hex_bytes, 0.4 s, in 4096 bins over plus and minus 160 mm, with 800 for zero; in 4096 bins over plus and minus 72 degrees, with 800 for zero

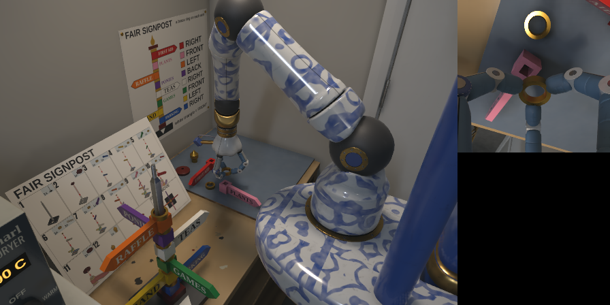R -3 641 869, 0 100 1, 56 -1 83, 27, tips 0 -21 132, 19 11 131, -18 10 131. Base. Camera 715, 0 54 84, 100 -1 0

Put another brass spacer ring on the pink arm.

7F67928048047FB862EA5800800800800800800800800800800800800
